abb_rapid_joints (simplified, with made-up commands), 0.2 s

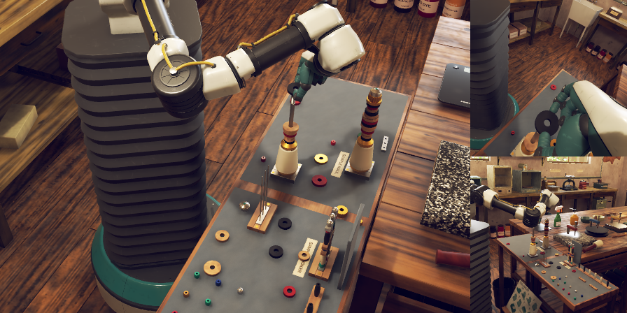R joints 14 71 105 116 -100 -43, 330 -371 1116, -31 8 -95, 26 97 0, 19, tips 17 23 107, 17 69 108, 6 44 68, -10 41 60, -21 40 54. Torso joints 451. Base. Camera 24 -1412 1895, 12 73 -67, 99 -15 1
MoveAbsJ [14.2,71.0,105.4,116.3,-99.5,-42.7], v10, fine, tool0;
g_MoveTo 18.8;
Set_thumb [17.4,22.6,107.0];
Set_index [16.9,69.2,107.8];
Set_middle [6.0,43.6,67.6];
Set_ring [-9.9,41.2,59.8];
Set_little [-21.2,40.3,54.5];
Set_torso [450.8];
Set_base [0.0,0.0,0.0];

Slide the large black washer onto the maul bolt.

MoveAbsJ [11.3,73.2,105.9,117.5,-96.7,-44.5], v60, fine, tool0;
g_MoveTo 15.8;
Set_thumb [17.2,24.4,106.0];
Set_index [17.6,66.1,106.8];
Set_middle [6.0,43.6,67.7];
Set_ring [-10.0,41.3,59.3];
Set_little [-20.8,40.4,54.1];
